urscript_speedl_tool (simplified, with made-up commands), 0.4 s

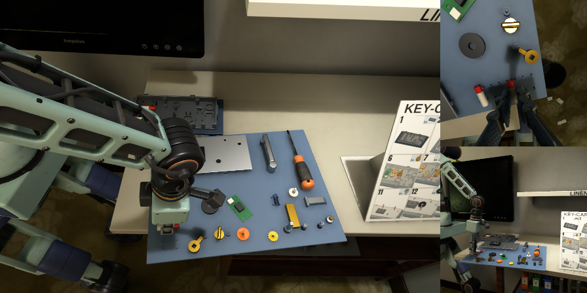R -101 564 199, -17 99 -2, 12 0 -99, 13. Base. Camera 613, 2 81 59, 100 -3 0

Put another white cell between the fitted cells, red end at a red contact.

speedl(in_tool([-0.017, -0.114, -0.029, -0.16, 0.01, -0.90]), a=5)
rq_move(238)
set_base([0.000, 0.000, 0.000])
